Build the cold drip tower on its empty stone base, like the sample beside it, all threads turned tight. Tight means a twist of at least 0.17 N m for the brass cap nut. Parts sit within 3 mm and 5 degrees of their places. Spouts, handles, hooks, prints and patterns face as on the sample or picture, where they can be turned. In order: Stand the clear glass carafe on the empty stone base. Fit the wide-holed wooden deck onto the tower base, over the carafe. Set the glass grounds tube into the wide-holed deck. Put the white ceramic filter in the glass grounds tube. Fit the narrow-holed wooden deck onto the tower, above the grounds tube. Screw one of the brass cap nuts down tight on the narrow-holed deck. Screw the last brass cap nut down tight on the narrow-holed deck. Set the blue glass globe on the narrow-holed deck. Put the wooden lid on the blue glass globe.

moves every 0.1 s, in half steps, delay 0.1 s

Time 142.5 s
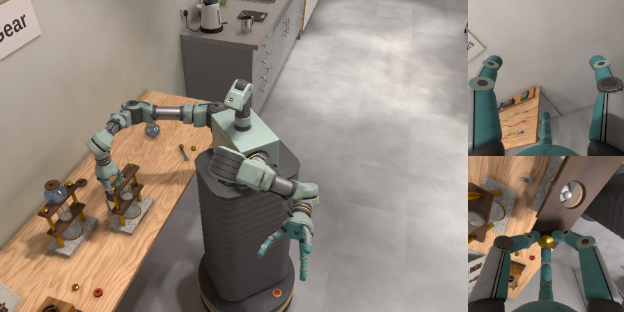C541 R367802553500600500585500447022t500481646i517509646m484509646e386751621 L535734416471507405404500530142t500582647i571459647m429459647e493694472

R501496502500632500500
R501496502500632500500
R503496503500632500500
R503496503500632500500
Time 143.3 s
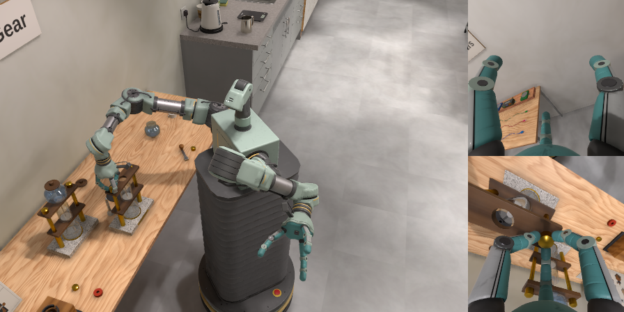C541 R366802554500600500442500419022t500481646i517510646m484509646e389736620 L535734416471507405404500530142t500582647i571459647m429459647e493694472

R501496502499634502500
R501496502500632500500
R501496502499632502500e510474486
R501496502498628499500e507484490
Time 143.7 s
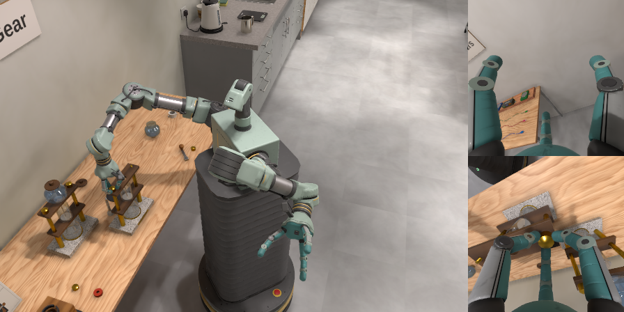C541 R366802554500600500401500487022t500481646i517509646m484509646e391729618 L535734416471507405404500530142t500582647i571459647m429459647e493694472

R501496502500610500500t500504499i494498498m505496498e502498492
R501496502500586500500t500504498i493498497
R502496501500550500500t500504498i494498497
hold
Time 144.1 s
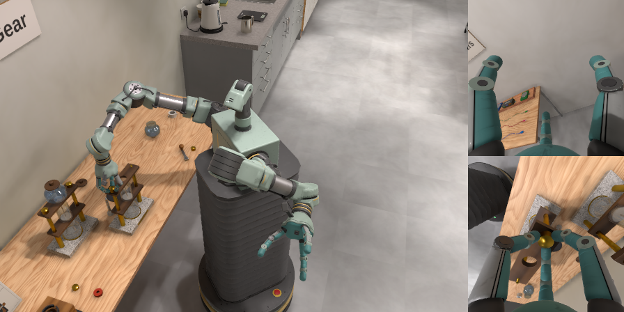C541 R366802554500600500409500542023t500480646i517509646m484510646e392727618 L535734416471507405404500530142t500582647i571459647m429459647e493695472

Rt500506498i492499497m505494497
Ri491498497m506493496
Rt500507497i490498496m507492495
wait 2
R501496502499502502500
hold
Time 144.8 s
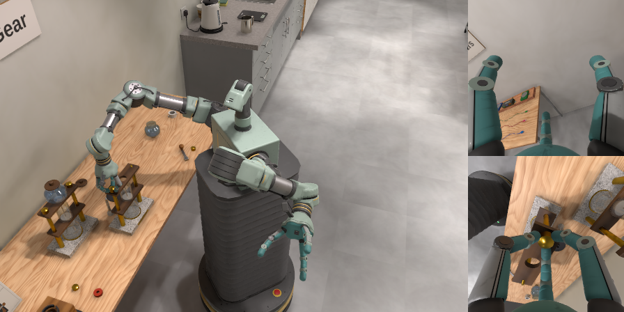C541 R367803553500600500410500544022t500481646i517509646m484510646e392727618 L535734416471507405404500530142t500582647i571459647m429459647e493695472

hold
R502494501500500500500
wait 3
R501496502500502500500t500512495i484494492m514488492
R501496502500504500500t500519490i476490485m522483485
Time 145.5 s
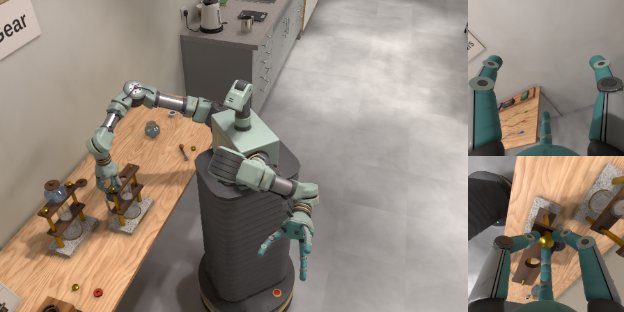C541 R367802553500600500410500544022t500481646i516509646m484510646e392727618 L535734416471507405404500530142t500582647i571459647m429459647e493695472

R501498502500508500500t500520489i475489484m524483483
R502498501500514500500m523483484e497510497
R501498502499536502500t500519490e494514500
R501500502500558500500
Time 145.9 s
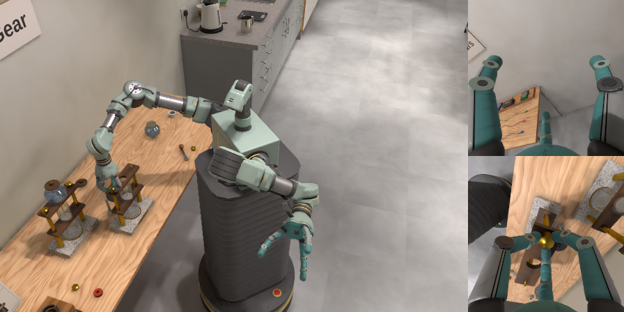C541 R367803553500600500414500552020t500482645i515509645m484509646e392728618 L535734416471507405404500530142t500582647i571459647m429459647e493695472

R501500502500568500500i475489485
R501500502500566500500
R501500502499552502500
R501500502499540502500i474493485m521480484
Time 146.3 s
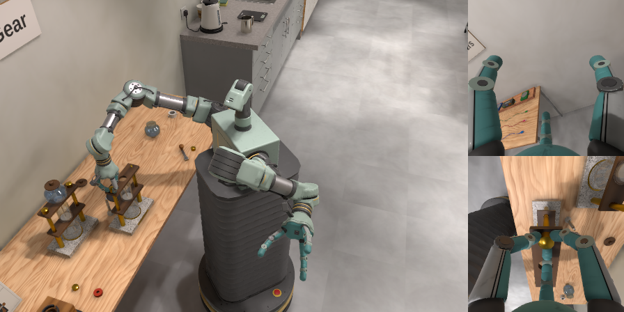C541 R367803553500600500441500580019t500483645i517506645m486512645e393726617 L535734416471507405404500530142t500582647i571459647m429459647e493694472

R501500502500526500500
R501500502500518500500i472495485m519478485
hold
Ri471496484m518477484
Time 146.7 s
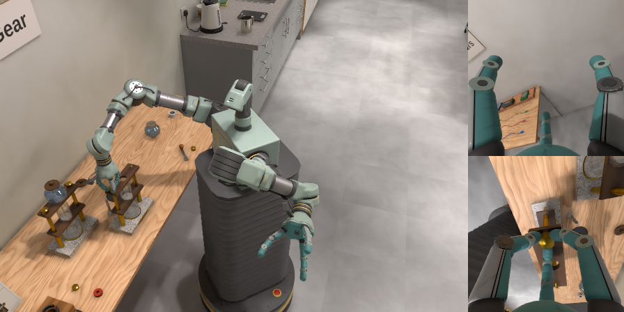C541 R367803553500600500451500587019t500483645i517505645m487512645e393724616 L535734416471507405404500530142t500582647i571459647m429459647e493694472

hold
Ri471497484m518476484
hold
Rt500514493i478495488m517484488
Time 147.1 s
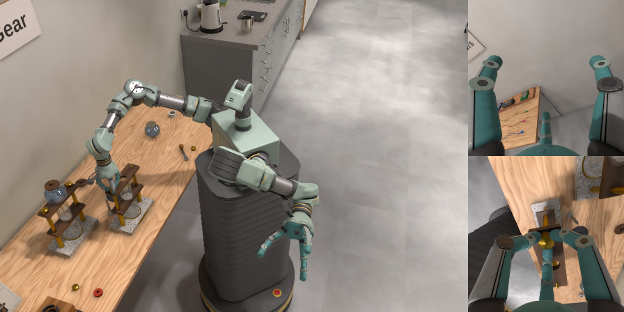C541 R367803553500600500451500587019t500483645i517506645m486511645e393724616 L535734416471507405404500530142t500582647i571459647m429459647e493694472

Rt500505498i492499497m505493497
Rt500499500i501500500m499500500
Rt500498500i501501500m498501500
Rt500497500i502502500m497501500
Rt500496500i503502500m497501500
Rt500494501i504505501m494501501
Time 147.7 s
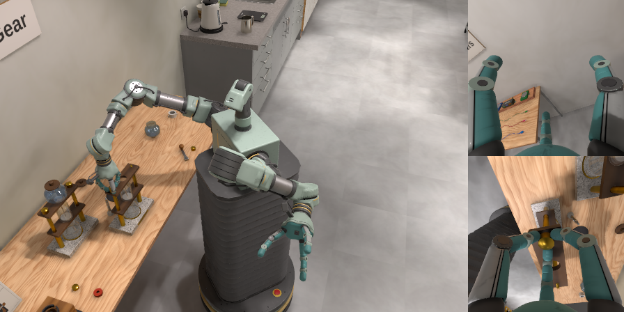C541 R367803553500600500452500588027t500479645i520507645m483513646e393724616 L535734416471507405404500530142t500582647i571459647m429459647e493694472

Ri503505501m494501501
Rt500497501i502505501m494501501
Rm495500501
Rt500499500m496500500
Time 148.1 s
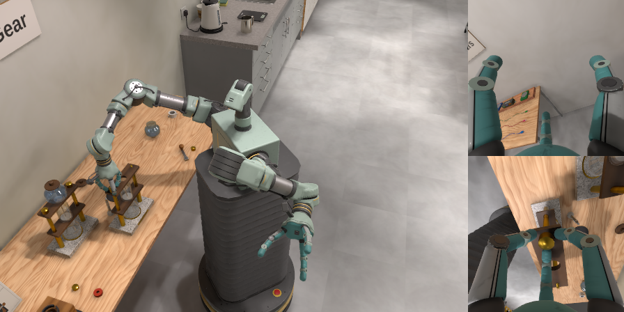C541 R367803553500600500452500588037t500474647i523513646m477513646e393724616 L535734416471507405404500530142t500582647i571459647m429459647e493694472

Rt500499500m496500500
hold
Rm499500500
hold
Rm501500500
Rm501500501
hold
R501500502m501500500
Rm501501500
hold
Rm502501500
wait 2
R501494502
R502484501500498500500t500499500i501501500m501501500
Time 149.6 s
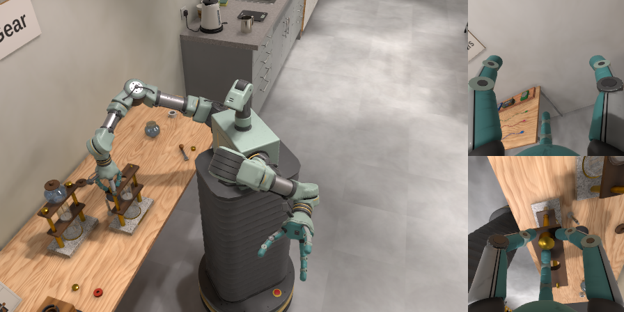C541 R367803553500600500452500588038t500473647i523513646m477514647e393724616 L535734416471507405404500530142t500582647i571459647m429459647e493695472

R502466501
R500450506t500499500m499500500
R497438530500492500500
R490440560500484500500
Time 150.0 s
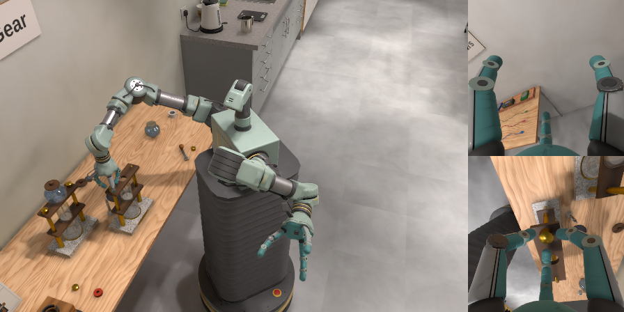C541 R366796554500600500450500587039t500472647i524514646m477514647e395721617 L535734416471508405404500530142t500582647i571459647m429459647e493694472

R486466590500472500500
R483500604500462500500
R483524604500456500500
R486530594500454500500
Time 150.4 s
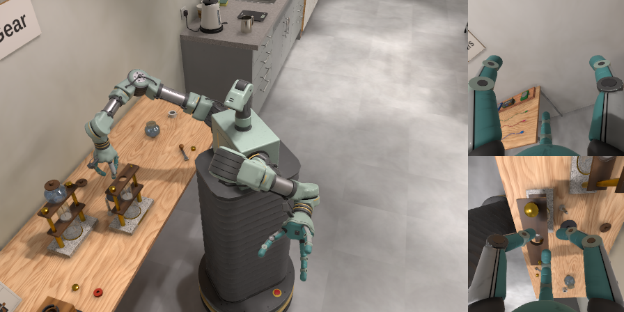C541 R363794571500600500433500574040t500472647i524514646m476514647e395722633 L535734417471507405404500530142t500582647i571459647m429459647e493694472

R491526585500454500500
R495524580500454500500
R499524581500454500500
R499526581500454500500
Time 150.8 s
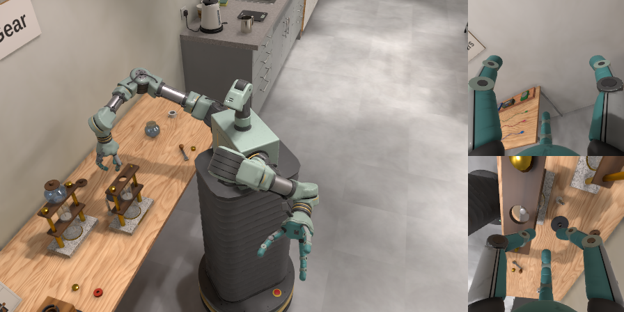C541 R362799585500600500415500553040t500472647i524514646m476514647e395729647 L535734416471507405404500530142t500582647i571459647m429459647e493694472

R501524580500454500500
R501526580500452500500
R506526579501452498500
R507526580500454500500
